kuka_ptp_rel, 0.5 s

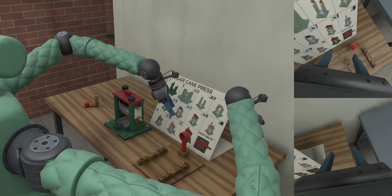R joints 94 86 -84 114 -113 76 51, 718 -619 205, 54 -20 -82, -35 -94 0, 58. L joints 106 11 -95 104 -95 63 39, 683 -273 214, 28 -38 -88, -84 -54 -4, 62. Torso joints 564. Base. Camera -270 -845 784, 73 54 -42, 60 -80 0

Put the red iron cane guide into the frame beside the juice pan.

R: PTP_REL {A1 0.00, A2 -0.04, A3 0.00, A4 0.03, A5 -0.04, A6 0.05, A7 0.06}
L: PTP_REL {A1 2.03, A2 -6.06, A3 -2.44, A4 -0.74, A5 -8.91, A6 4.05, A7 27.24}
